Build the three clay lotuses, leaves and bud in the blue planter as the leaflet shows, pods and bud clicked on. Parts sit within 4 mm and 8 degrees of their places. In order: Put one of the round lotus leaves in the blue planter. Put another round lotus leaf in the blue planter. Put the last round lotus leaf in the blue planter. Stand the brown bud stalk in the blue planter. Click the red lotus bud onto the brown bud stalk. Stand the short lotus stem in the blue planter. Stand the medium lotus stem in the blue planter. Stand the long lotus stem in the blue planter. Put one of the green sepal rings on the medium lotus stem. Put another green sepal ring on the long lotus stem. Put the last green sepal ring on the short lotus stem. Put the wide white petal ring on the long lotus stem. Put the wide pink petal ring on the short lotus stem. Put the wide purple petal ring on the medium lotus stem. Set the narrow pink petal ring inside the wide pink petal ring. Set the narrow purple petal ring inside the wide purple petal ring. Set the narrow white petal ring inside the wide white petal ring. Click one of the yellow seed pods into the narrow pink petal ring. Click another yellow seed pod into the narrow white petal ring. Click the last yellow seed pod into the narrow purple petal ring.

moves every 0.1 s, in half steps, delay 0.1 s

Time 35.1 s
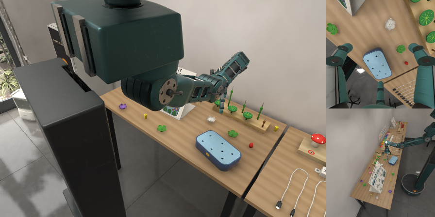C537 R567656471500600500594500465134t500425653i565538653m435538653e540604414

R515500468498526501500t500506500i491495500m509495500
R518502457499532502500t500505500i491495500m509495500
R518504449501534502500t500505500i491495500m509495500
R516504443501536502500t500507500i491495500m509495500
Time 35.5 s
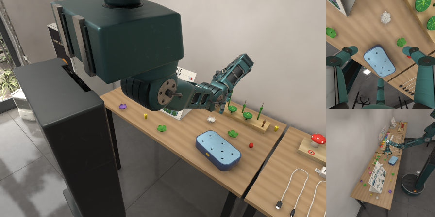C537 R570656463499600500585501447112t500433653i555532653m445532653e540613407

R516504437500538500500t500508500i490494500m510495500
R519504432500540500500t500508500i491495500m509495500
R518504428499538498500t500508500i496498500m504498500
R519502423499538498500t500508500i497498500m503498500
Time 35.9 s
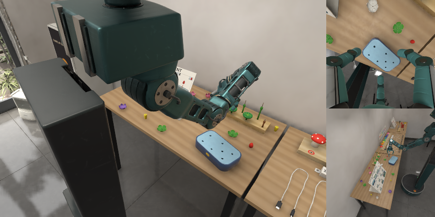C537 R574657449499600501566501425090t500442653i544525653m456526653e538624395

R519502419499538498500t500508500
R521500416499538498500t500501500i492496499m508496499
R521500416499538498500t500514498i478487495m522487495
R518500415500538500500t500504499i496498499m504497499
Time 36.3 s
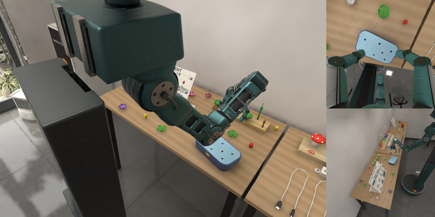C537 R578657432501600501542501409078t500449653i539523652m460523652e536632384

R518502413498540501500t500501500i506504501m494504501
R519502413498540501500
R519500411500538500500
R518498409500538500500
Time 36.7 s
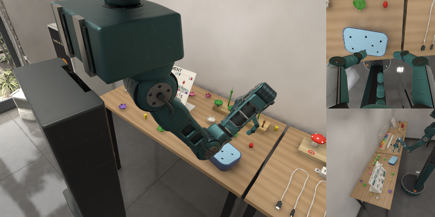C537 R582657413501600501514501401077t500452653i540523653m460523653e533637373

R519498404498538501500
R520496402498538501500
R520496400500538500500
R517496399500538500500
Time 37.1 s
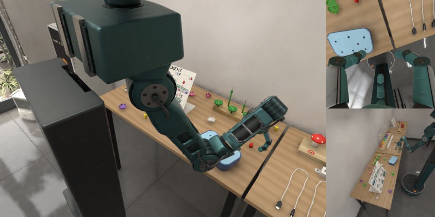C537 R586656392501600501485501401079t500452653i541524653m458524653e531639363

R518496394499538498500
R517494392499538498500
R517494390499538498500
R517494390499536498500
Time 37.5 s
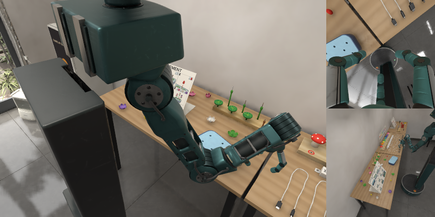C537 R590655369502600502458502409079t500452653i542524653m458524653e530640354

R516492393500530500500
R514490395499526502500
R512492409497520503500
R507500427497514503500
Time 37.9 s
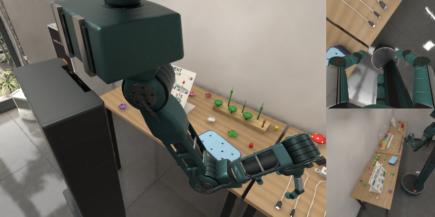C537 R593653346502600501439502421079t500452653i542524653m458524653e533638345

R504508451497510503500
R503514474
R502512491
hold
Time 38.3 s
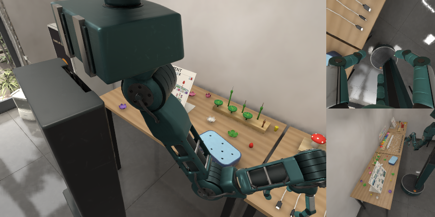C537 R594655337500600500434500425079t500452653i542524653m458524653e533637342

hold
hold
B500500502
B500500508
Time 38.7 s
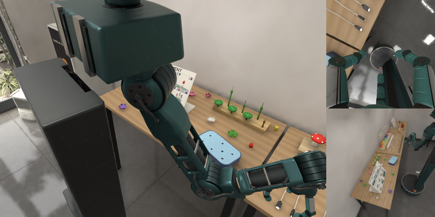C537 R594656337500600500434500424079t500452653i542524653m458524653e533637342

B499500516
B498500524
B498500532
B498500540
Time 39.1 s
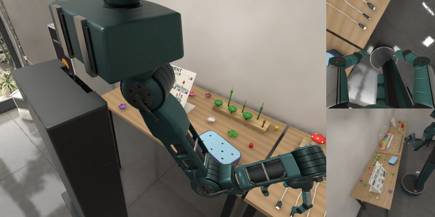C537 R594656345500600500440500420079t500452653i542524653m458524653e532637345

B497500547
R500500502 B496500553
B496500559
B496500564
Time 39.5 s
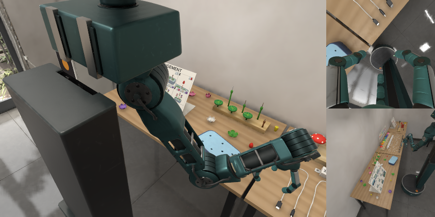C537 R591656362500600500453500412079t500452653i542524653m458524653e530637353

B495500569
R500500502 B495500574
B495500578
B495500580
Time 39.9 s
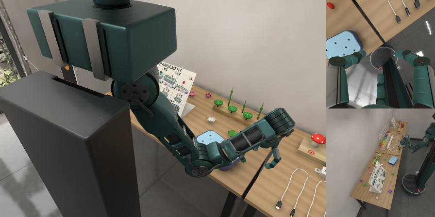C537 R583656386500600500473500404079t500452653i542524653m458524653e526637364

B495500583
B495500584
B494500585
B494500585
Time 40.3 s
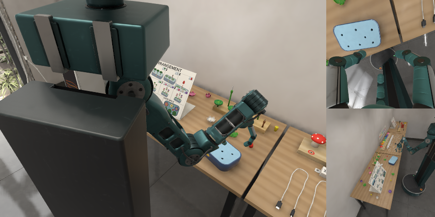C537 R568656410500600500497500400079t500452653i542524653m458524653e518637374

R498498499 B494500585
B495500583
B495500581
B495500577
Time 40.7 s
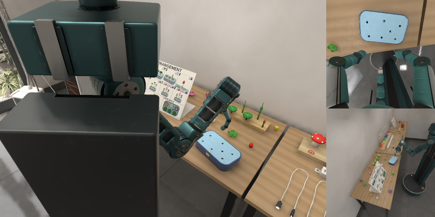C537 R548655429500600500522500402079t500452653i542524653m458524653e508637382

B495500573
R501500498 B495500569
B495500564
B496500557
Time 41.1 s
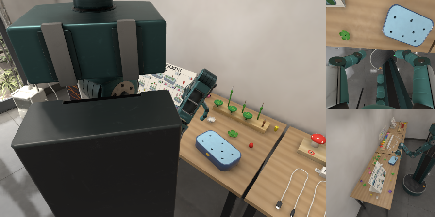C537 R528655441500600500542500409079t500452653i542524653m458524653e498637386

B497500551
B497500544
B497500537
R502500499 B498500529
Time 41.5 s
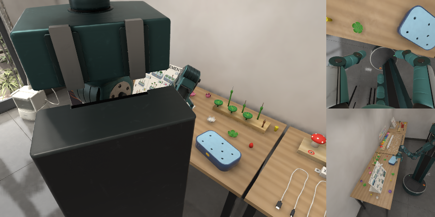C537 R513656446500600500554500416079t500452653i542524653m458524653e491637388

B499500522
B499500514
hold
R502500499 B503500497
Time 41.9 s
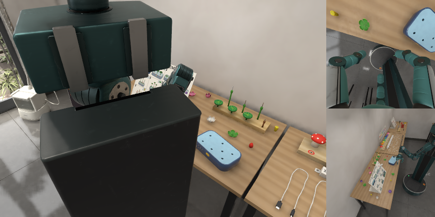C537 R508655447500600500557500418079t500452653i542524653m458524653e489637389

R502500499 B510500489
B518500479
R499502505 B525499470
B533499461
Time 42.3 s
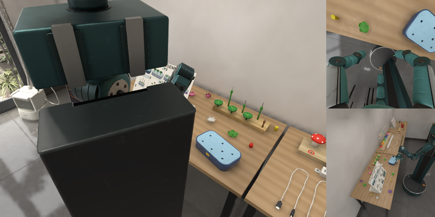C537 R511655451500600500553500415079t500452653i542524653m458524653e489637394

R501502504 B540498455
B547498449
B552497443
B557496437
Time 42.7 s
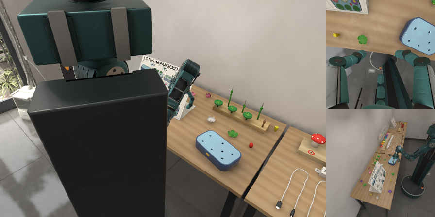C537 R522655462500600500540500408079t500452653i542524653m458524653e491637409

R501502501 B562496433
B566496430
B568495427
R502500501500502500500 B570495423
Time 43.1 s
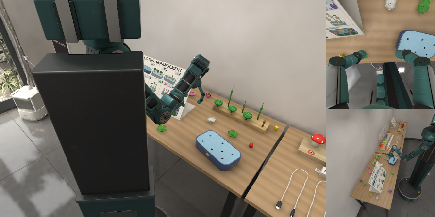C537 R539656475500600500520500402079t500452653i542524653m458524653e498637430

R503500500 B572494423
B573494423
B572494425
B570495427
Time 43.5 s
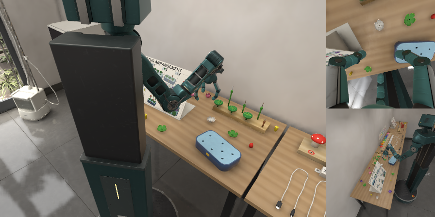C537 R561655486501600500496500400079t500452653i542524653m458524653e510637451

B568495429
B565495431
B561496435
B557496441
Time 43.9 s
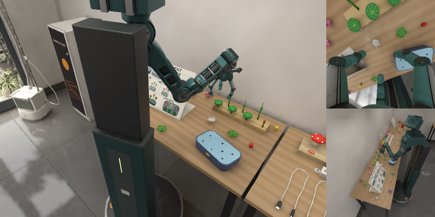C537 R582656491500600500475500403079t500452653i542524653m458524653e525637467

B552497446
B546497452
B539498459
R498498498 B532498466
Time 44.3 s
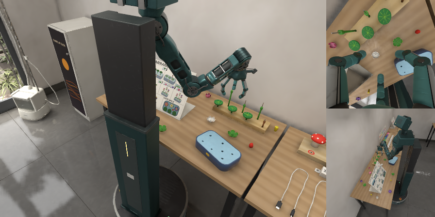C537 R598656491500600500460500408079t500452653i542524653m458524653e538637477

B525498475
B517499483
R498498500500498500500 B509499492
hold
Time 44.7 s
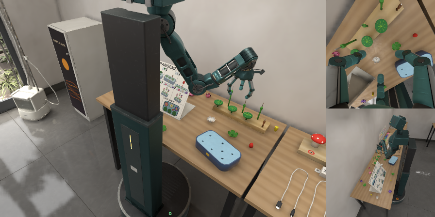C537 R604656492500600500456500410079t500452653i542524653m458524653e543637480

R496498498
hold
hold
hold
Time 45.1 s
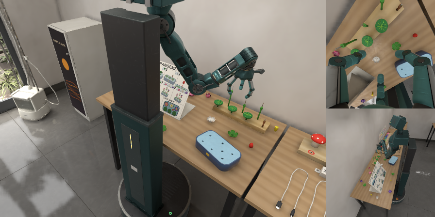C537 R604655491500600500456500410079t500452653i542524653m458524653e543637480

hold
hold
hold
R506502500500502500500 B500500500
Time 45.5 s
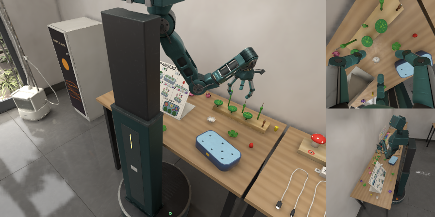C537 R604655491500600500456500410079t500452653i542524653m458524653e543637480

R514508500500504500500
R526524501500508500500
R536544503500512500500
R546564502500514500500
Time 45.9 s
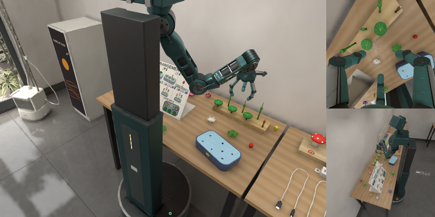C537 R609661491500600500451500413079t500452653i542524653m458524653e544637481

R554576500500516500500
R556582500500518498500
R554584500500518498500
R542576501500514498500
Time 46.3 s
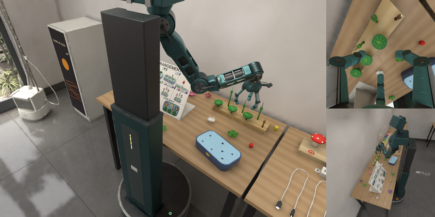C537 R621678492499600500440499420079t500452653i542524653m458524653e547635481

R532560501500510496500
R518540501500506496500
R508526500
R502512500
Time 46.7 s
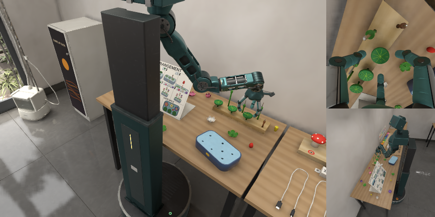C537 R625688492500600500436500423079t500452653i542524653m458524653e548634482

hold
hold
R500506500t500506500i495497500m505497500
R500514502t500511500i490494500m510494500
R500522502500502500500t500512500i489494500m511494500
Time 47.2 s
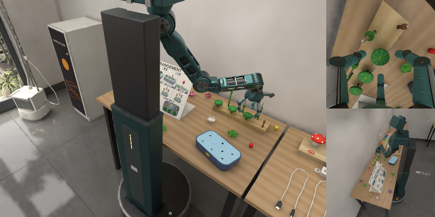C537 R625689492500600500436500423074t500455653i540523653m460523653e548634482

R500528502i493496500m507496500
R500526500t500505499i494497499m506497499
R500516500t500502500i498499500m502499500
R500506500t500503499i497498499m503498499
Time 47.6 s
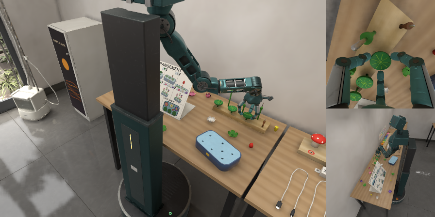C537 R625694492500600500436500423053t500465652i530517652m470517652e548634482

Rt500507498i492495497m508495497
Rt500511497i486492495m514492495
Rt500512496i485491494m515491494
hold
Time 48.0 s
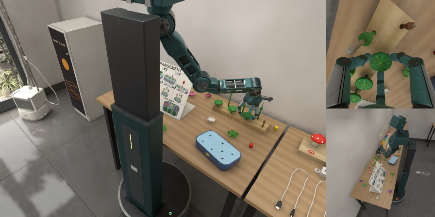C537 R625695492500600500436500423049t500468652i529516652m472516652e548634482

Rm514492495
R500494500
R500484500
R500464500
R500450500
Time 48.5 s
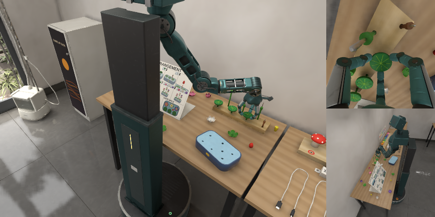C537 R625692492500600500436500423048t500468652i528516652m472516652e548634482

R496446496
R488448488500502500500
R471458471500506500500
R454470454500510502500
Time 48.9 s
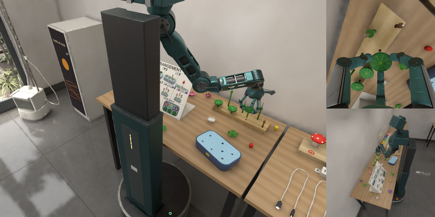C537 R624681490501600500435501424048t500468652i528516652m472516652e546636481

R438478438500514502500
R425482429500516500500
R419488423500518500500
R419492421500518502500
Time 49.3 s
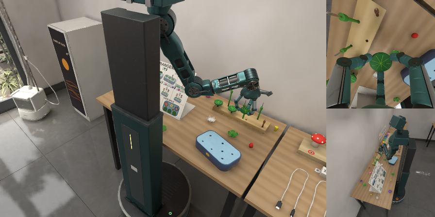C537 R610676476501600500427501431048t500468652i528516652m472516652e533642476

R419494421500518502500
R419496421500518502500
R417498421498518502500
R417498421498518502500
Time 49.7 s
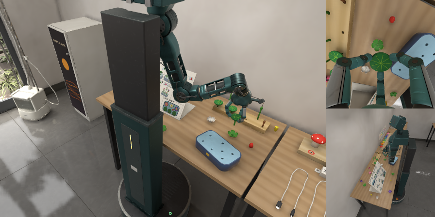C537 R592675459501600501419501442048t500468652i528516652m472516652e521646473

R419498421500518502500
R419498421500518502500
R421502423500518502500
R425504427498518502500
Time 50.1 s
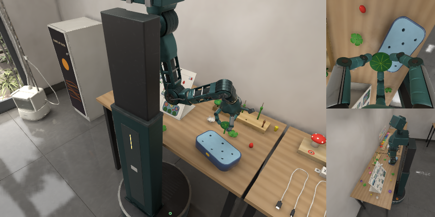C537 R574675443501600501412501453048t500468652i528516652m472516652e513648472

R436508438498516502500
R450512452498512500500
R471516471
R488516486500504502500
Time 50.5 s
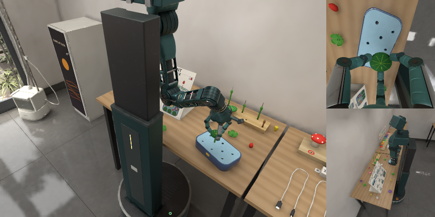C537 R562677431501600500407501463048t500468652i528516652m472516652e509648471

R496510494
hold
R500500500498500500500
hold
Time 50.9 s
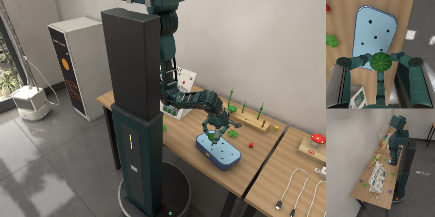C537 R561678430500600500407500464048t500468652i528516652m472516652e508648471

R500500500
R502504500
R502508498
R500510498
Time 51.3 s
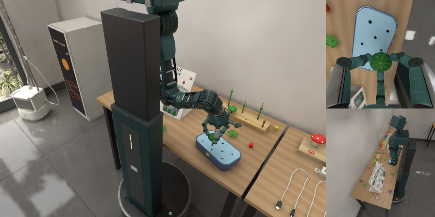C537 R561679430500600500407500464048t500468652i528516652m472516652e508648472

R500510498
R500510498i485492495m515493495
R500510498i485492495m515493495
R500510498i485492495m515493495
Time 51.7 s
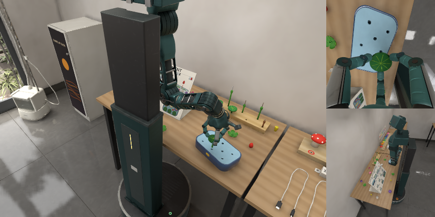C537 R561681429500600500407500464048t500468652i528516652m472516652e508648472

R500510498i485492495m515493495
R500510500i485492495m515493495
R500510500i485492495m515493495
R500510500i485492495m515493495
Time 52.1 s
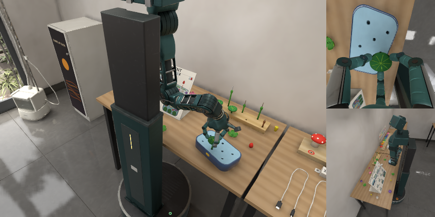C537 R561683429500600500407500464048t500468652i528516652m472516652e508648472

R500510500i485492495m515493496
R500510500i485492495m515493496
R500510502i485492495m515493495
R500510502498500500500i485492495m515493495
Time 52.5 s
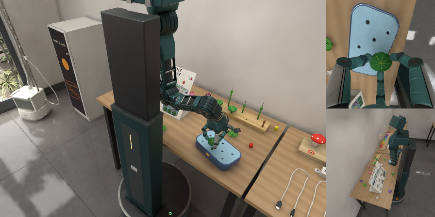C537 R561686429500600500407500464048t500468652i528516652m472516652e507648473

R500512500i485492495m515493495
R500512500i485492495m515493495
R500510500i485492495m515493495
R500510500i485492495m515493495
